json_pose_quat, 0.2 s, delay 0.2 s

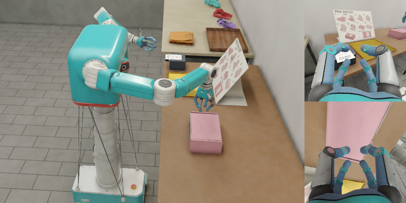R 548 -137 175, 0 1 -100, -88 47 0, 33, tips 0 -23 123, 23 0 123, 0 23 123, -23 0 123. L 241 620 157, 90 -43 0, -30 -63 72, 36, tips 0 25 123, 25 0 123, 0 -25 123, -25 0 123. Base. Camera 369 -1573 1174, -5 82 -56, 100 7 2
{"right": {"position": [0.548, -0.137, 0.175], "rotation": [0.004, -0.514, 0.858, 0.002], "gripper": 0.033, "thumb": [0.000, -0.023, 0.123], "index": [0.023, 0.000, 0.123], "middle": [0.000, 0.023, 0.123], "ring": [-0.023, 0.000, 0.123]}, "left": {"position": [0.241, 0.620, 0.157], "rotation": [0.414, 0.694, 0.126, 0.576], "gripper": 0.036, "thumb": [0.000, 0.025, 0.123], "index": [0.025, 0.000, 0.123], "middle": [0.000, -0.025, 0.123], "ring": [-0.025, 0.000, 0.123]}, "base": [0.000, 0.000, 0.000]}

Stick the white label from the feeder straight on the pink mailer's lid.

{"right": {"position": [0.548, -0.136, 0.175], "index": [0.024, 0.000, 0.123], "middle": [0.000, 0.024, 0.123]}, "left": {"position": [0.254, 0.653, 0.104], "rotation": [0.415, 0.692, 0.121, 0.579], "index": [0.024, 0.000, 0.123]}}
